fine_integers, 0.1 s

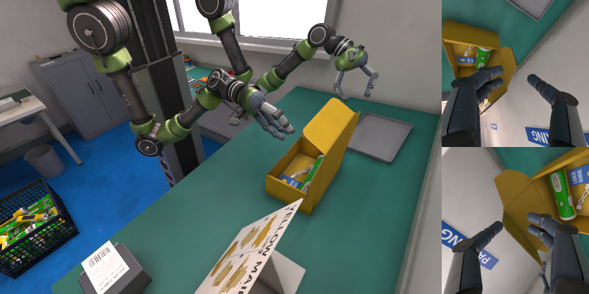R 539 -56 266, 83 8 -56, -52 48 -71, 40, tips 0 -30 145, 12 28 147, -12 28 147. L 616 263 245, 47 -44 -76, 87 38 31, 40, tips 0 29 145, 12 -28 146, -12 -28 146. Base. Camera 745 -477 602, -57 52 -63, 74 66 -12
53882,-5590,26634,-11631,18783,-5256,4037,0,-2964,14512,1151,2763,14668,-1152,2802,14656,61620,26349,24516,14387,19752,-1083,4005,0,2906,14499,1152,-2828,14626,-1151,-2790,14638,0,0,0

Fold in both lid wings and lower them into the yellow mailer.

57602,-10617,25956,-13069,20089,-1792,4057,0,-3011,14519,1152,2798,14640,-1151,2860,14639,61647,26356,24496,14384,19755,-1086,4079,0,2987,14500,1151,-2840,14619,-1151,-2874,14643,0,3,0
